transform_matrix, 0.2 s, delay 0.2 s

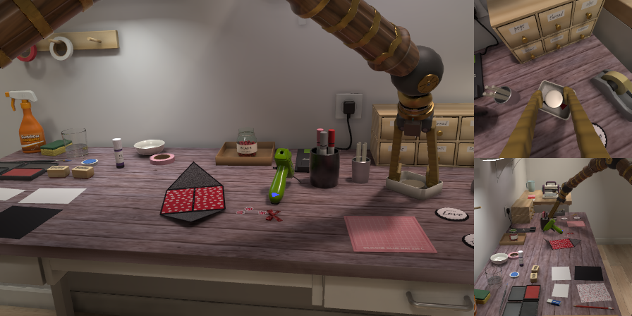R 1242 -66 40, 45 24 -86, 47 -88 0, 59. Camera 347 -629 422, 53 79 -31, 82 -57 -5
matrix: 0.757 0.469 0.454 1.242 0.401 -0.883 0.243 -0.066 0.515 -0.002 -0.857 0.040; gripper: 0.059

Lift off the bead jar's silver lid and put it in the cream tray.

matrix: 0.758 0.468 0.454 1.240 0.400 -0.884 0.243 -0.066 0.515 -0.002 -0.857 0.057
